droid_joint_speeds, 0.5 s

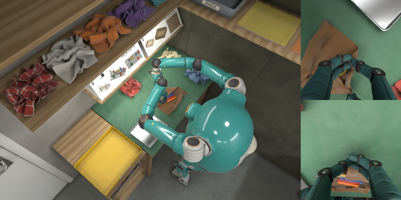R joints 73 37 -58 65 -98 95 -51, 523 -164 37, -21 6 -98, -1 -100 -6, 0, tips 0 -4 143, 12 3 144, -12 8 146. L joints 80 18 -67 83 -109 92 112, 429 -56 47, 0 0 -100, 82 57 0, 0, tips 0 7 143, 12 -6 145, -12 -6 145. Torso joints 478. Base. Camera 11 637 1422, 30 -41 -86, -79 -61 1

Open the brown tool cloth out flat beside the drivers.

[0.00, 0.00, 0.00, 0.00, 0.00, 0.00, 0.00, 1.00, 0.000, 0.000, 0.000, 0.000, 0.000, 0.000, 0.000, 0.000, 0.000, 0.05, 0.03, -0.03, -0.11, 0.06, -0.05, -0.60, 1.00, 0.000, 0.000, 0.000, 0.000, 0.000, 0.000, 0.000, 0.000, 0.000, 0.000, 0.000, 0.000, 0.000]
